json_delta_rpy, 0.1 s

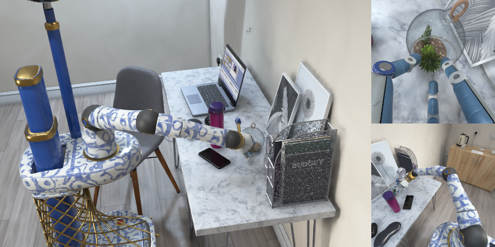R 698 -88 65, 45 66 -60, 77 -63 -13, 44, tips 0 -30 149, 13 15 156, -34 20 147. Camera 267 -1671 1180, 9 85 -52, 99 -14 -6

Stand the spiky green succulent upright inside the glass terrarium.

{"arm": {"position": {"x": 1.9, "y": 2.0, "z": -1.3}, "rotation": {"roll": 1.4, "pitch": -1.0, "yaw": 0.0}, "grip": 0.20}}
